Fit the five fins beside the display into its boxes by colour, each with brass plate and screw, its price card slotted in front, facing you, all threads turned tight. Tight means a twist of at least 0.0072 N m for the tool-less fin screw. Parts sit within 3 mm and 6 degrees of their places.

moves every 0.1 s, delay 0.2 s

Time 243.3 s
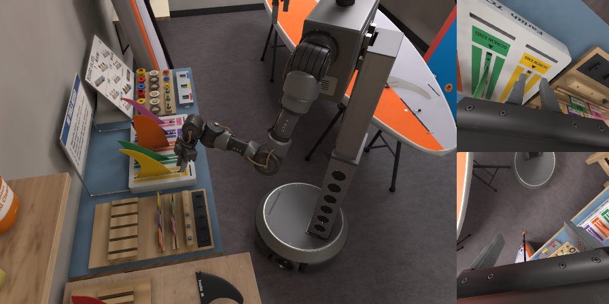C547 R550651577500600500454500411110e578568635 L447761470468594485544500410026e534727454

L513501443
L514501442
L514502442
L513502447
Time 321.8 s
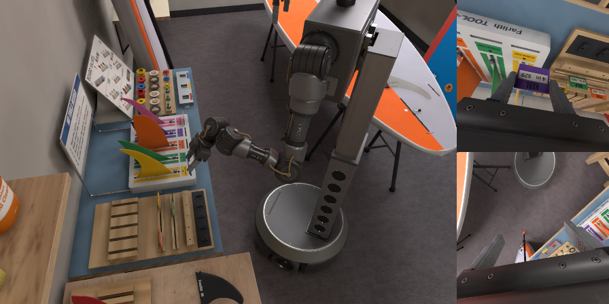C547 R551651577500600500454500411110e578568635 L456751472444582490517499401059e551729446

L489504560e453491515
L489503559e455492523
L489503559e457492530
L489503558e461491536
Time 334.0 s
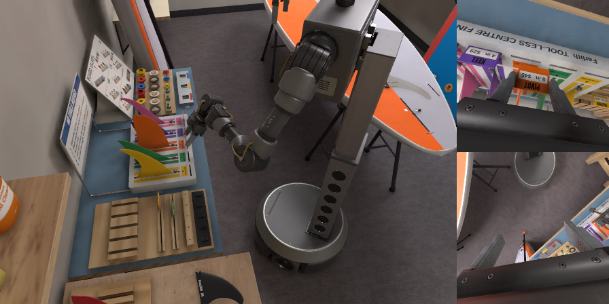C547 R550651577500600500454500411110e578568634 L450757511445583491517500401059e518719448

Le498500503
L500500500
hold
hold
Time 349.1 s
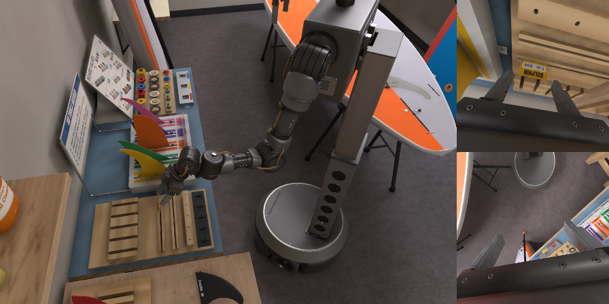C547 R550651577500600500454500411110e578568635 L432759436444583490517500401070e536729458

L493518498
L496510499
hold
hold
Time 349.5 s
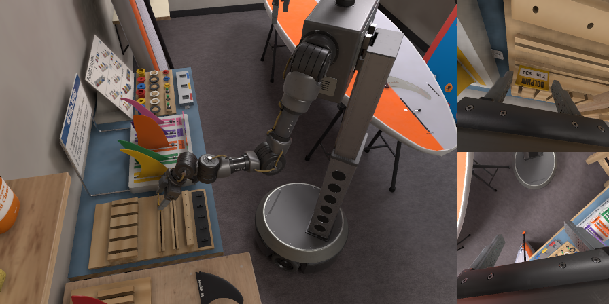C547 R550651577500600500454500411110e578568635 L428767436445583490517500401070e535728454

hold
hold
L500500500500500500496
hold
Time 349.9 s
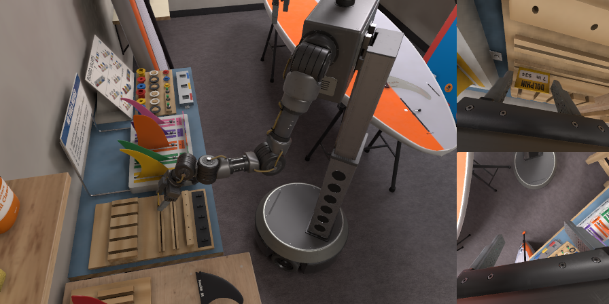C547 R550651577500600500454500411110e578568635 L428767436444583490517500401070e535728454

hold
L500500500500500500496
hold
L500500500500500500496
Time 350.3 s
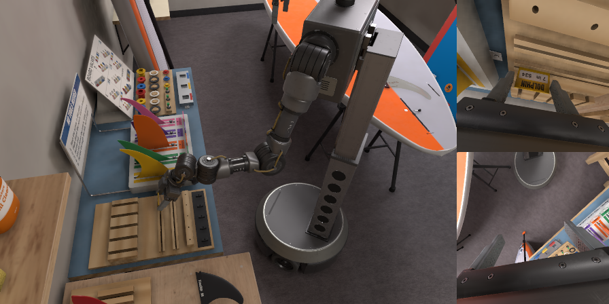C547 R550651577500600500454500411110e578568635 L428767436444583490517500401062e535728454

hold
L500500500500500500496
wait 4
L500490500
L500479500
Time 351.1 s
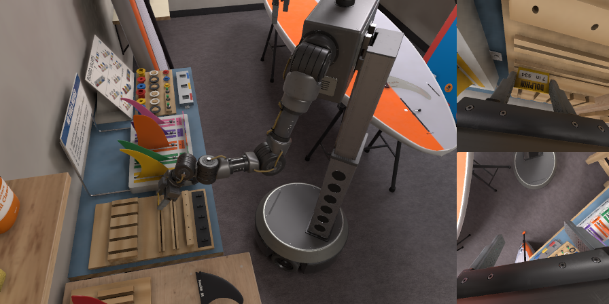C547 R550651577500600500454500411110e578568635 L428767436444583490517500401059e535728454

L500467500
L502462503
L511470509
L521483516
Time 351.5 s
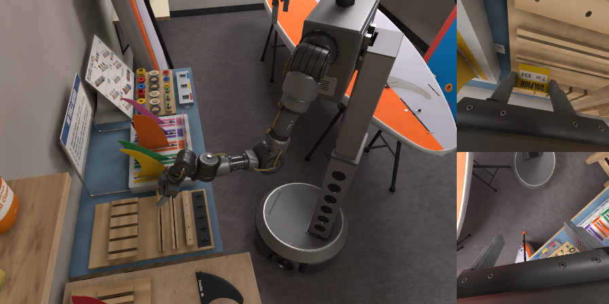C547 R550651577500600500454500411110e578568635 L428760435444583490517500401059e533728456

L533494523
L541498529500500499500
L545501532
L544501533
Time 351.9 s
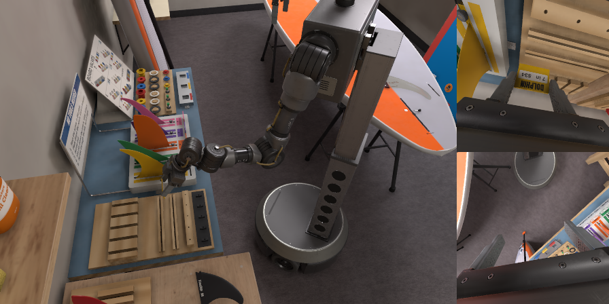C547 R550651577500600500454500411110e578568635 L438751443445583490517500401059e541731467

L537503536
L528505539
L513509539501501499500
L501512537
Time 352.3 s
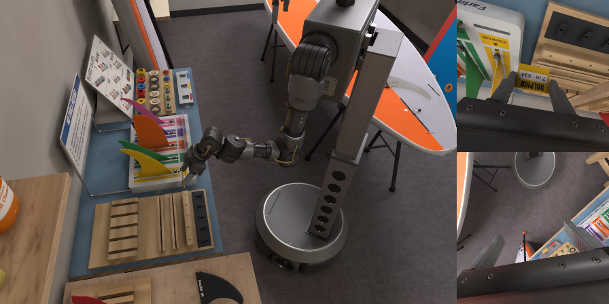C547 R550651577500600500454500411110e578568635 L453751455445583490517499402059e555733465

L495514533
L495514528
L496513521
L498509515
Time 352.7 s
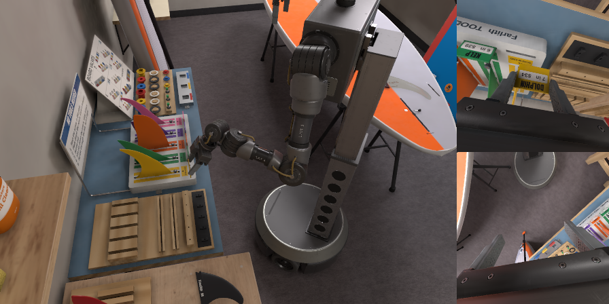C547 R550651577500600500454500411110e578568635 L457755469446583490517500401059e554727440

L499505507
hold
L500501500
hold
